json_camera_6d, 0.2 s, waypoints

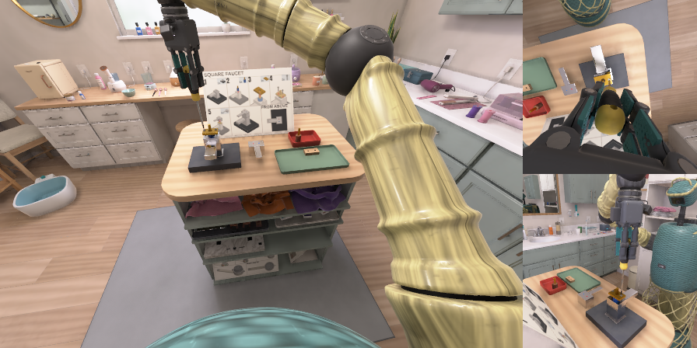R -216 -289 580, 2 76 65, -93 -23 30, 31. Base. Camera 463, -2 -76 -65
{"arm": {"position": [-0.216, -0.289, 0.580], "rotation": [-0.375, 0.612, -0.696, -0.927, -0.231, 0.296], "gripper": 0.031}, "base": [0.000, 0.000, 0.000]}

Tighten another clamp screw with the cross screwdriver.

{"arm": {"position": [-0.215, -0.288, 0.579], "rotation": [0.068, 0.652, -0.755, -0.997, 0.059, -0.039], "gripper": 0.021}, "base": [0.000, 0.000, 0.000]}
